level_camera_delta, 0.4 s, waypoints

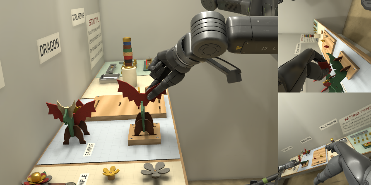R 282 -43 1261, -28 45 -85, -93 8 35, 96, tips 15 -12 123, 21 106 124, 4 106 125, -13 107 122, -28 104 102. L 19 224 753, -70 71 9, -13 0 -99, 0, tips 15 -39 123, 23 -53 125, 5 -52 125, -10 -43 56, -22 -42 51. Base. Camera 325, -2 28 96, 100 6 0

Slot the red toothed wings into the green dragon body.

R500500500500500500500 L500508500503499490501t501482493i498509496m500509495r500500500l501501501 B500500500
